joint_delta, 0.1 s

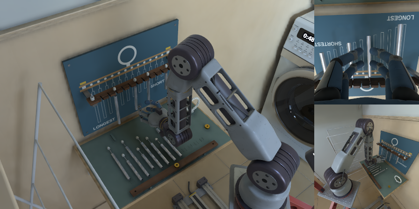R joints 27 45 138 16 -80 -88, 747 -329 193, 71 -67 -22, 69 72 1, 14, tips 19 -15 146, 18 15 146, -18 15 146, -18 -15 146. Torso joints 459. Base. Camera 505 582 1165, 14 -69 -71, -98 -19 -1

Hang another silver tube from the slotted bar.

R523441518472679506504t500499501i500502501m500502500r500498500 B500500500
